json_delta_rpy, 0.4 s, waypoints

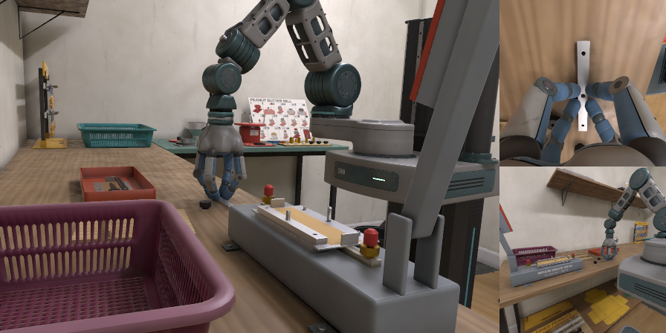R 411 -172 20, 0 0 -100, -60 80 0, 17, tips 0 -17 157, 19 0 157, 0 18 156, -18 0 157. Camera 871 664 230, -54 -83 -15, -84 54 3

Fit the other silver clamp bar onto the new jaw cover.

{"arm": {"position": {"x": -0.1, "y": -0.1, "z": 8.4}, "grip": 0.00, "thumb": {"thumb_x": 0.0, "thumb_y": 9.0, "thumb_z": -4.4}, "index": {"index_x": -14.2, "index_y": 0.0, "index_z": -7.4}, "middle": {"middle_x": 0.0, "middle_y": -14.0, "middle_z": -6.5}, "ring": {"ring_x": 14.2, "ring_y": 0.0, "ring_z": -7.7}}}
